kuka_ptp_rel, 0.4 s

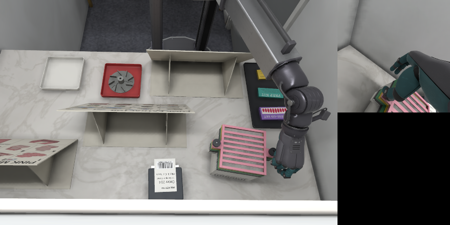R joints -15 92 286 -14 -55 22, 906 215 190, 4 -1 -100, 100 -4 4, 45, tips 18 15 122, 24 75 123, 6 75 122, -8 31 78, -18 33 70. Torso joints 704. Base. Camera 1035 -164 902, -40 4 -92, 4 100 3

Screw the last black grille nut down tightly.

PTP_REL {A1 1.46, A2 0.01, A3 -1.9, A4 1.06, A5 0.32, A6 -1.75}
GRIP(35.3)
SET_thumb({thumb_x -2.3, thumb_y 3.0, thumb_z -0.7})
